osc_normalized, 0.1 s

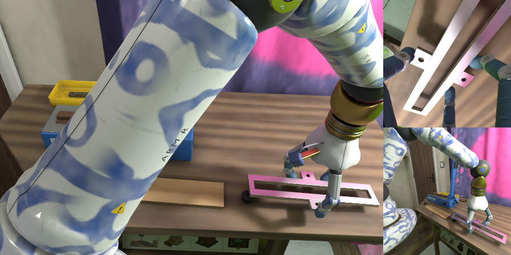R 413 -336 38, 0 5 -100, 99 16 1, 76, tips 0 -57 146, 33 25 146, -32 25 146. Base. Camera -34 -162 527, 75 12 -65, 18 -98 3

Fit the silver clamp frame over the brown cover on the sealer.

[0.001, -0.001, 0.003, 0.000, 0.000, 0.000, 0.14, 0.000, 0.000, 0.000, 0.000, 0.000, 0.000, 0.000, 0.000, 0.000, 0.000, 0.000, 0.000]
